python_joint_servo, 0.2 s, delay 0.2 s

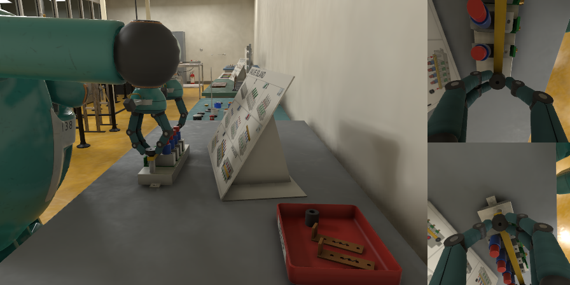R joints 87 46 -68 123 87 -92 -53, 338 -63 91, 0 0 -100, -84 54 0, 20, tips 0 -19 145, 12 19 146, -12 18 146. L joints 83 61 -67 117 89 -89 55, 406 162 89, 1 -1 -100, -95 31 -1, 20, tips 0 18 145, 12 -18 146, -12 -19 147. Torso joints 474. Base. Camera 321 -855 317, 21 94 -27, 98 -22 -2
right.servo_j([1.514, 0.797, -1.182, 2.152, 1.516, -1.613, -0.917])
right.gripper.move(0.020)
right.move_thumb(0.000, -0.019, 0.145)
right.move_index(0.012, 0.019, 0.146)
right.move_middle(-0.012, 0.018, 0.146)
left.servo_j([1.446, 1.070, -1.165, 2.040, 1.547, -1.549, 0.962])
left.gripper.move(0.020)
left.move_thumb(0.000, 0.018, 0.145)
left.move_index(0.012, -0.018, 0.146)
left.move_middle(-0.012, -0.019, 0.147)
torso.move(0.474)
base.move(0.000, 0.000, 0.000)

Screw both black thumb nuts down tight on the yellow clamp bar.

right.servo_j([1.489, 0.792, -1.157, 2.157, 1.507, -1.634, -0.014])
right.gripper.move(0.006)
right.move_thumb(0.000, -0.004, 0.139)
right.move_index(0.012, 0.008, 0.142)
right.move_middle(-0.012, 0.006, 0.142)
left.servo_j([1.439, 1.068, -1.155, 2.032, 1.546, -1.554, 0.051])
left.gripper.move(0.005)
left.move_thumb(0.000, 0.003, 0.139)
left.move_index(0.012, -0.006, 0.142)
left.move_middle(-0.012, -0.007, 0.142)
